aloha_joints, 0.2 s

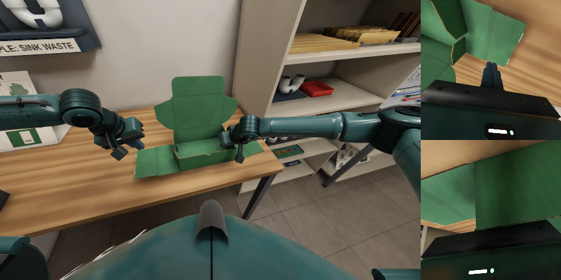R joints 86 33 -105 102 -127 53 -111, 533 -64 19, 49 24 -84, -30 95 9, 3. L joints 120 64 -125 128 78 -62 84, 430 241 113, 37 -9 -92, -27 94 -20, 0. Torso joints 310. Base. Head 0 45. Camera 110 1 461, 71 0 -71, 1 -100 0
[2.099, 1.116, -2.174, 2.228, 1.366, -1.081, 1.458, 0.00, 1.494, 0.568, -1.836, 1.785, -2.214, 0.922, -1.943, 0.02, 0.310, 0.000, 0.000, 0.000, 0.006, 0.785]

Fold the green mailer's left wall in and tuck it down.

[2.068, 1.311, -2.131, 2.145, 1.575, -1.066, 1.128, 0.00, 1.471, 0.578, -1.826, 1.779, -2.215, 0.872, -1.936, 0.00, 0.308, 0.000, 0.000, 0.000, 0.005, 0.785]
